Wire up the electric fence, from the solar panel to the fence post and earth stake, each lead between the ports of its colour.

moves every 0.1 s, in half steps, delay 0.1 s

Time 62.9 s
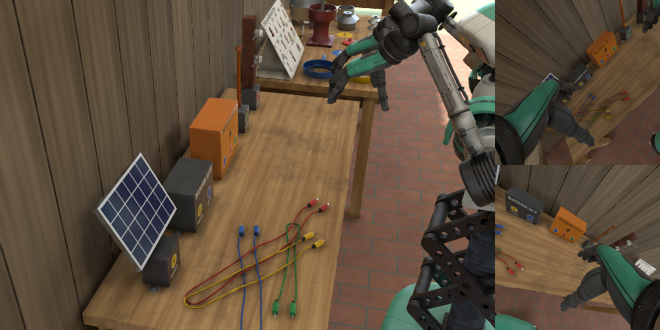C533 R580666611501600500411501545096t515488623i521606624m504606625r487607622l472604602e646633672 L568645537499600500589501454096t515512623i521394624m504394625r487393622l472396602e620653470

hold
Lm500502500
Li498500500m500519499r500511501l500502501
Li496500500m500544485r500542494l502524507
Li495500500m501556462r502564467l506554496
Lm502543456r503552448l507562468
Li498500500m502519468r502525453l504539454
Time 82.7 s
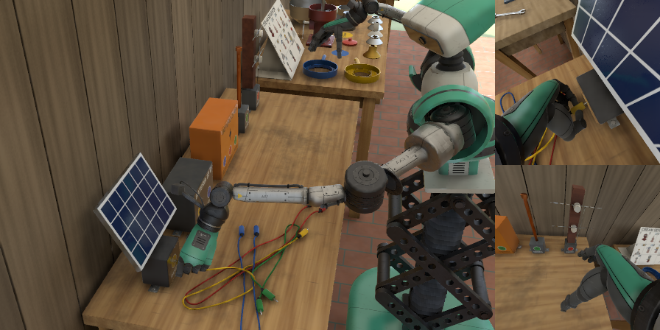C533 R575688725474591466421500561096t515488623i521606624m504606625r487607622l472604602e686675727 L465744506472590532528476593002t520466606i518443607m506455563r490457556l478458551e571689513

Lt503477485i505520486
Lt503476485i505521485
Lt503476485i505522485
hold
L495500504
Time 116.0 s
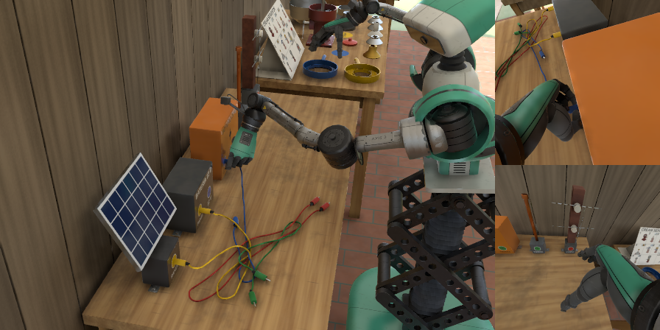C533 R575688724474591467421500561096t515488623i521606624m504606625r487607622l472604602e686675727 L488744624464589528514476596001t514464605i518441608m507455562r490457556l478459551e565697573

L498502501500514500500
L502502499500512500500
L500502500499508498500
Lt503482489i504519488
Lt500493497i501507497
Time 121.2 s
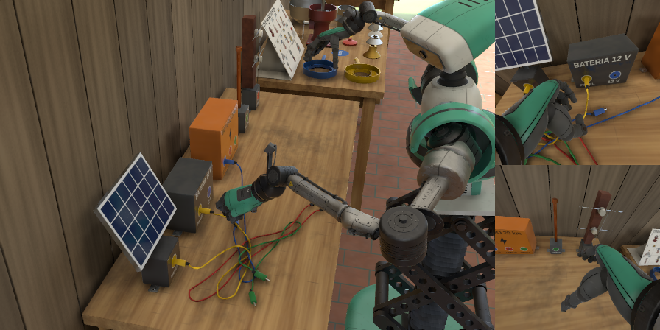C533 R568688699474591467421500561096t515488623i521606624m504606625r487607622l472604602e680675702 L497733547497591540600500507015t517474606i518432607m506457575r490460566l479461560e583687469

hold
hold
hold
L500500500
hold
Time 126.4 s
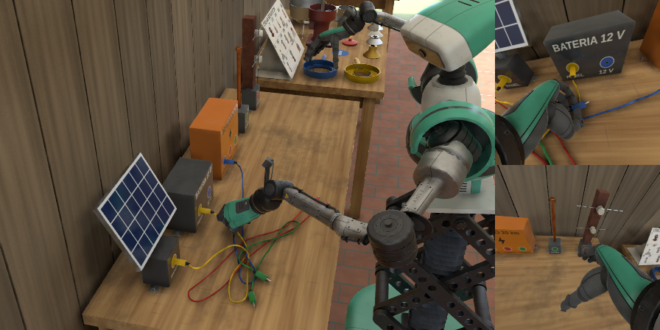C533 R569688701474591466421500561096t515488623i521606624m504606625r487607622l472604602e680675703 L496748555497592540600500507001t518462605i518437607m507455563r490458556l478459551e581695475

L499478498
hold
hold
hold
hold
hold
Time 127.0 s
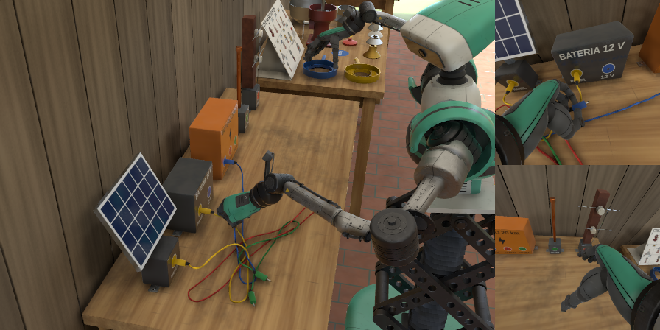C533 R569688701474591467421500561096t515488623i521606624m504606625r487607622l472604602e680675703 L496743554497592540600500506001t518462606i518438607m507455563r490457556l478458551e581694474

L502492510499486496500e490498508
L503486520500468494500
L503478531501452491500
L503474539500442489500
L504478545502434487500
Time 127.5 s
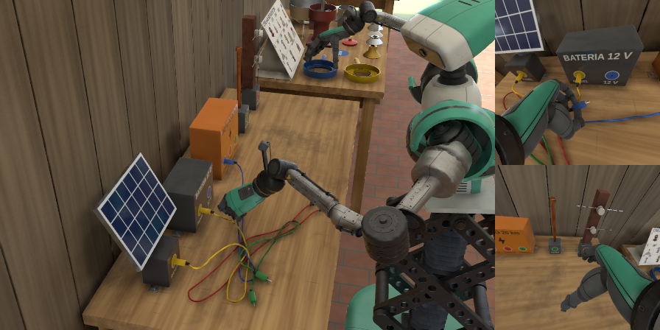C533 R569688701474591467421500561096t515488623i521606624m504606625r487607622l472604602e680675703 L496740558492592539594495532001t518462606i518438607m507455563r490457556l478458551e577695478

L505486549503430486500
L505494549504430488500e448524591
L505500549507430489500e455520595
L506510547507432489500e466522595
L503516544507436491500e476520592
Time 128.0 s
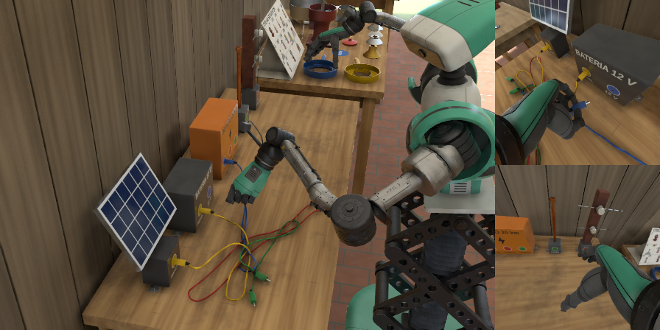C533 R568688701474591467421500561096t515488623i521606624m504606625r487607622l472604602e680675703 L497738571479591535555482581001t518462606i518438607m507455563r490457556l478458551e564703500

L495520538508450493500
L481516530505466496500
L471512519502482499500
L468508512502494499500
L481504505
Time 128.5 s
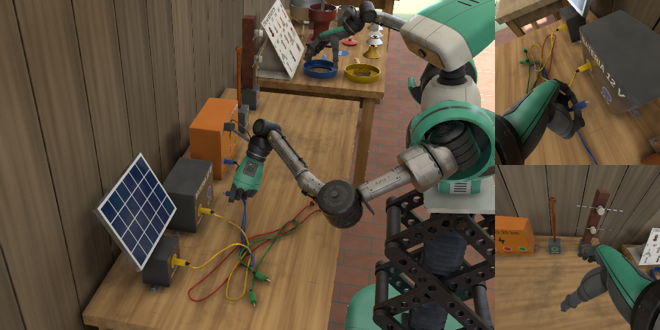C533 R568688701474591467421500561096t515488623i521606624m504606625r487607622l472604602e680675703 L493742579472591530524476594001t518462606i518438607m507455563r490457556l478458551e560705519

hold
L500500500
hold
hold
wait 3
L485500501501498502500
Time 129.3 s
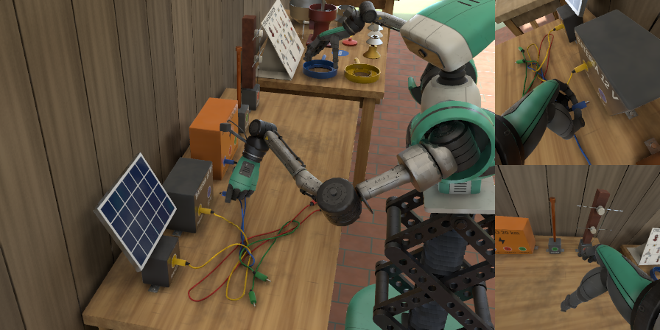C533 R568688701474591467421500561096t515488623i521606624m504606625r487607622l472604602e680675703 L491743579472591531524475594001t518462606i518438607m507455563r490457556l478458551e559705521

L472500504
L469500507499498504500
L473500508
L481500505
L485498505
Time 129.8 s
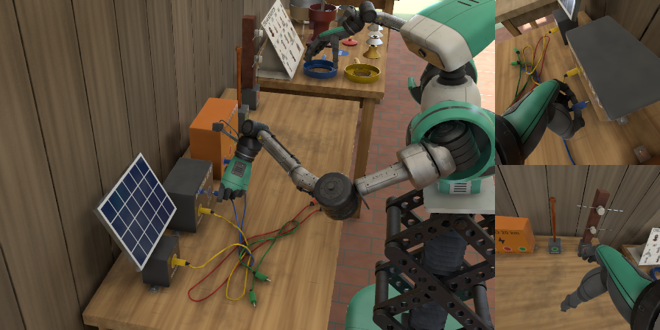C533 R568688701474591467421500561096t515488623i521606624m504606625r487607622l472604602e680675703 L484743580470590530523476594001t518462606i518438607m507455563r490457556l478458551e558704525

L487500505500498500500
L489500504500496500500
hold
hold
hold
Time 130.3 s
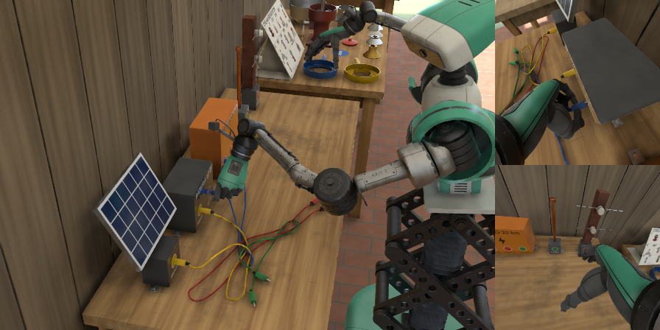C533 R569688701474591467421500561096t515488623i521606624m504606625r487607622l472604602e680675703 L482743581469590530522476595001t518462605i518438607m507455563r490457556l478458551e558702528

L496500501
hold
hold
Lt502484489i503516490
Lt504478485i505521486
Li504522485
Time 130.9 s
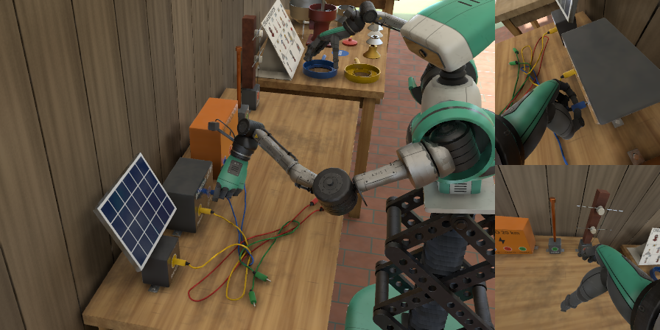C533 R569688701474591467421500561096t515488623i521606624m504606625r487607622l472604602e680675703 L482743581469590530521476595000t518462605i521437608m507455563r490457556l478458551e558702528

Lt504478485
hold
L498500501
L491498503500496500500
L484498508501492502500
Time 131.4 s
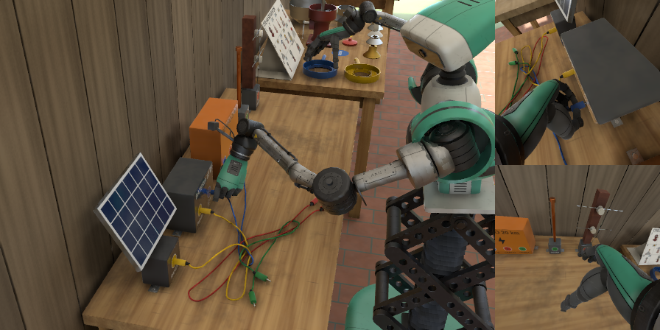C533 R569688701474591467421500561096t515488623i521606624m504606625r487607622l472604602e680675703 L482743581469590530521476595000t516461605i518437608m507455563r490457556l478458551e558702528

L479496512501492502500
L477496513501492502500
L480496509
hold
L486496507
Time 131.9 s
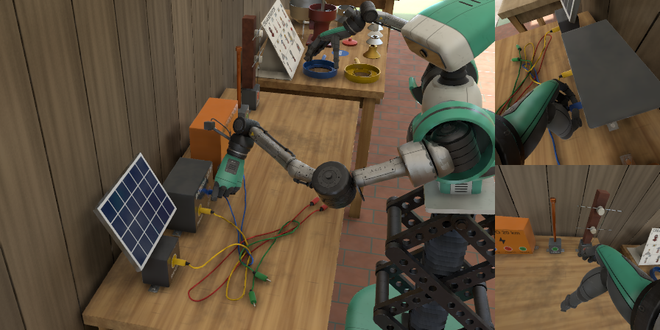C533 R569688701474591467421500561096t515488623i521606624m504606625r487607622l472604602e680675703 L480743582467590528515476596000t514460605i518437608m507455563r490457556l478458551e557701533

hold
hold
hold
hold
L491496505500506500500
L494498502500512500500
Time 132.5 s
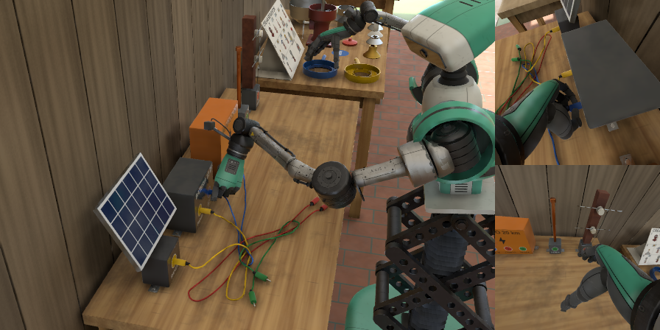C533 R569688701474591467421500561096t515488623i521606624m504606625r487607622l472604602e680675703 L480743582467590528515476596000t514460605i518437608m507455563r490457556l478458551e557701533

L499500498502514499500
L501500497502512499500
L501500497
Lt504483489i504518490
Lt501494497i501507497
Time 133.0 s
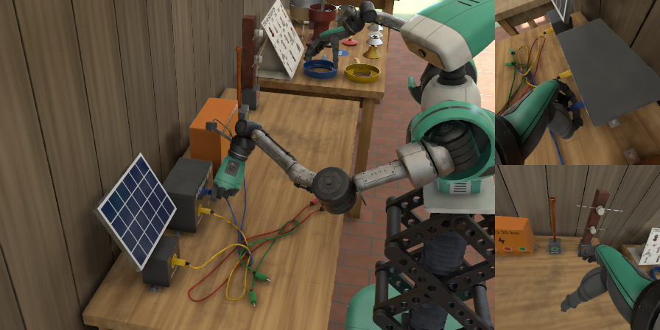C533 R569688701474591467421500561096t515488623i521606624m504606625r487607622l472604602e680675703 L480743582469590531523475594000t516461605i518437608m507455563r490457556l478458551e557702528

Lt499500500i500499500
Lt500501500
Lt500502499i500498500
Lt500502499i500498500
Lt500508500i499494500m500500502r500501501l500501501
L500500500t501511502i499494500m500501506r500500503l500500503
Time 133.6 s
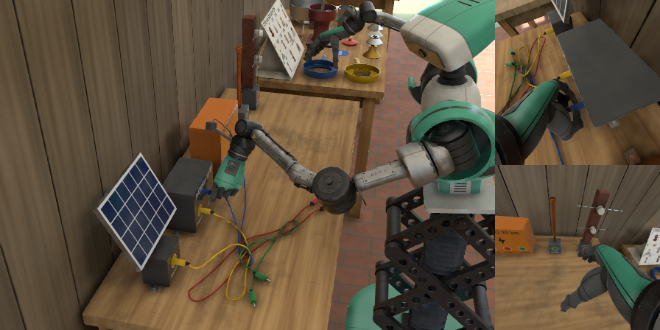C533 R568688701474591466421500561096t515488623i521606624m504606625r487607622l472604602e680675703 L480743582469590531523475594004t515464605i518435608m507455563r490457556l478458551e558702528

Li499497500r500501505l501502505
Lt501505501i500501500m500500506r500503505l500501503
L502496499m500500506r500502505l501502505
L514486493t501500500r500500503e500494481
L529476485t501500500r500499503l501501503
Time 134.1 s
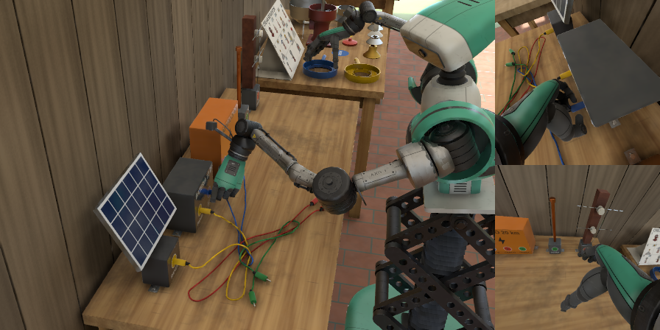C533 R568688701474591466421500561096t515488623i521606624m504606625r487607622l472604602e680675703 L481742581469590531523475594015t516474607i517432608m507456572r490460563l478461557e558702528

L540466481m500500501r500500502l500500502
L546464479
L540468481r500501501
L531476485
L516486492
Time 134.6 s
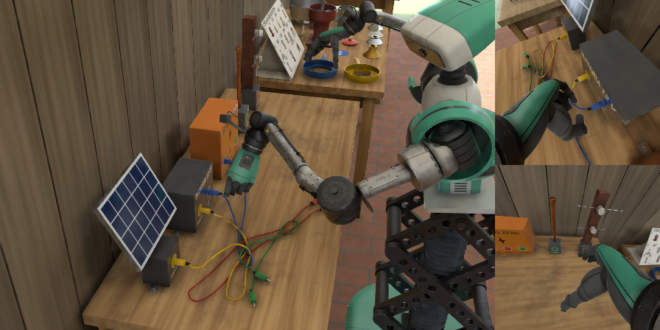C533 R569688701474591466421500561096t515488623i521606624m504606625r487607622l472604602e680675703 L491734577469590531523475594015t517474607i517432608m507456574r490460565l478461560e559702519

hold
hold
hold
Rm500499500
Ri498500500m500485500r500492501l500499501
Ri496500500m500453485r500462496l502480507
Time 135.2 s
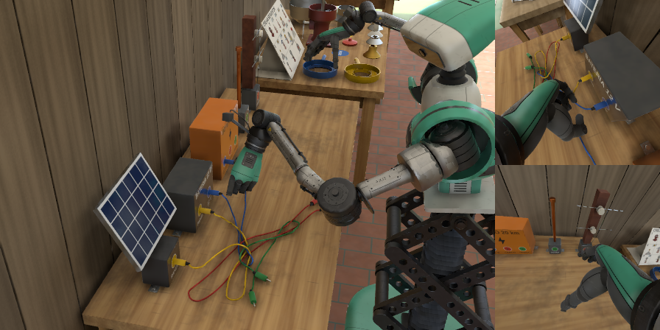C533 R568688701474591466421500561096t515488623i521606624m504606625r487607622l472604602e680675703 L492733576469590531523475594015t517474607i517432608m507456574r490460566l478461560e559703517

Ri495500500m501444465r502437471l505448498
Rm502457453r502445450l507437471
Ri498500500m502481463r502472451l505457452
Rr501495472
Rl500500481
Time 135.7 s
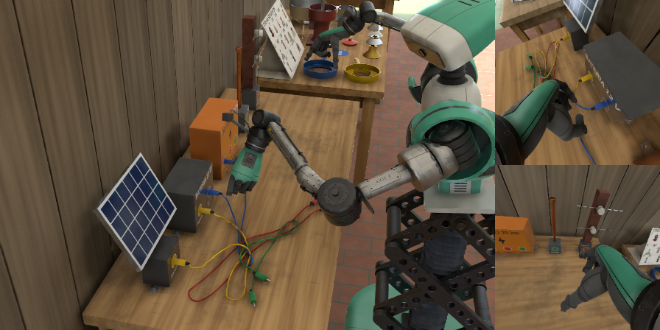C533 R569688701474591467421500561072t515488623i516604624m506545581r490540577l479539579e680675703 L492733576469590531523475594015t517474607i517432608m507456574r490460566l478461560e559703517

Rr500501497
R496502489500498500500t500505501i499495501r500500498l501500498 L505492492498504501500
R488504468500494500500t500511501i499489501 L511476477496512501500
R480506444500490500500t500512501i500489501 L517460460496518501500
R473508425500488500500t500511499i500488496 L522446443496524501500
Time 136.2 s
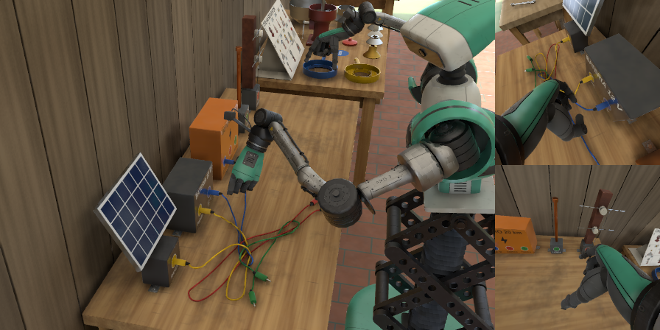C533 R567689698475591466420500560064t515493624i515600625m506543575r490540567l479539560e680674703 L493730574470590531527477593015t517474607i517432608m507456574r490460566l478461560e559702514

R468512410502486499500t500510494i500487488 L527438433495530504500e518472413
R464514400502482499500t500512487i501486483 L531432425493532505500
R463516398500482500500t500512484i501489487 L534430422493534505500
R463516398500482500500t501510487i502490493 L535430419495536504500
R463520398500482500500t501511493i501490498 L534436418496538506500
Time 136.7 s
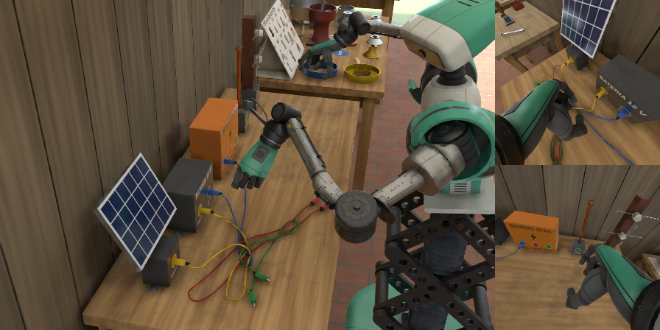C533 R559692674480591464412500548033t516512613i516578609m506543575r490540566l479539560e668671707 L501714556475591534552483584015t517474607i517432608m507456574r490460566l478461560e565695492

R463520398500482500500t501510498i501495500 L535440415496540506500
R463524398500484500500t500505500i500496500 L537446412496540506500
R463526398500484500500t500501500e410484503 L538450410496540506500
R465528402500484500500 L540456409496542508500
R467526408501484502500t500501500 L540462411496542508500e656366437
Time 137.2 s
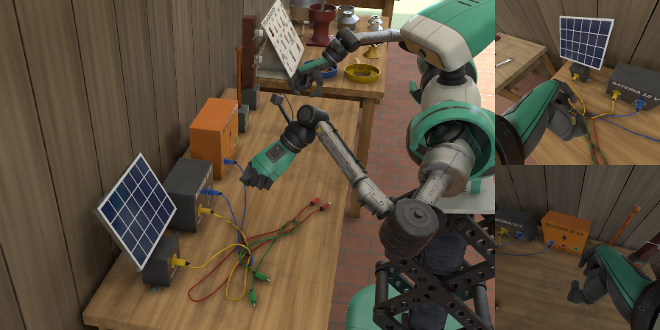C533 R549699647487591461405501533017t516524607i517569608m506543575r490540566l479539560e646667710 L511698533483591538580490560015t517474607i517432608m507456574r490460566l478461560e588680465

R468530410501484502500t500501499i500498499m500500499 L539468414498540507500
R467534408500484500500t500501500i500499500 L536472417501536508500
R464538405502484499500t500501499i500498499 L529480426500530506500
R463540403503484501500t501502500i500501500 L519484440502524506500
R464542405501484502500m500500501 L513490459501518504500
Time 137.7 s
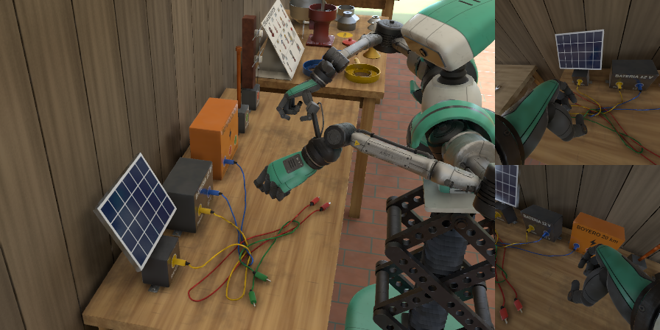C533 R540707621493591460402501518016t517524606i517567607m506543574r490540566l479539560e620666704 L521689512490591540596498529015t517474607i517432608m507456574r490460566l478461560e624653457

R464542407500484500500e418508449 L508496480
R466542406500484500500 L502498495
R464544407501484502500
R465546408501484502500
R465548408501484502500
